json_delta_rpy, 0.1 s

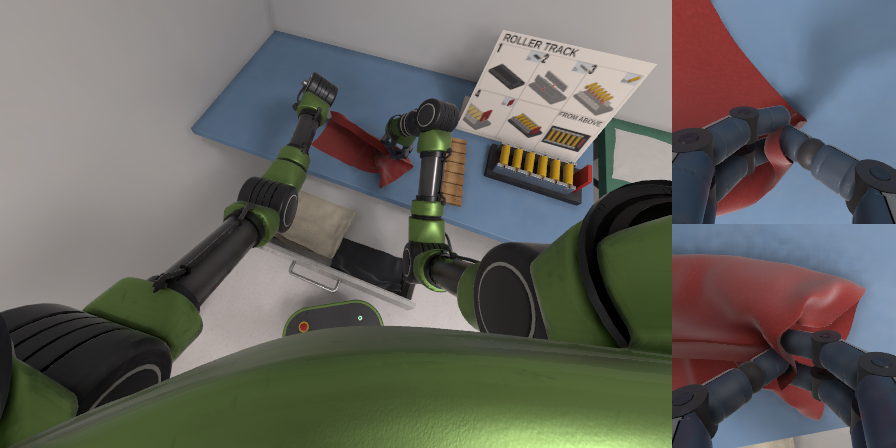R 603 -277 874, 17 -8 -98, -67 -74 -5, 0, tips 0 -5 141, 12 7 144, -12 5 144. L 804 -72 871, 29 -15 -94, 94 24 25, 0, tips 0 1 140, 12 -5 143, -12 -7 145. Base. Head -9 66. Camera 94 -10 1523, 40 -6 -91, -15 -99 0

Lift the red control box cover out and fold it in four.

{"right": {"position": {"x": -3.3, "y": 3.2, "z": -3.4}, "rotation": {"roll": 0.3, "pitch": 0.5, "yaw": -0.1}}, "left": {"position": {"x": -2.8, "y": 3.1, "z": -3.2}, "rotation": {"roll": 0.4, "pitch": 0.8, "yaw": -0.2}}}
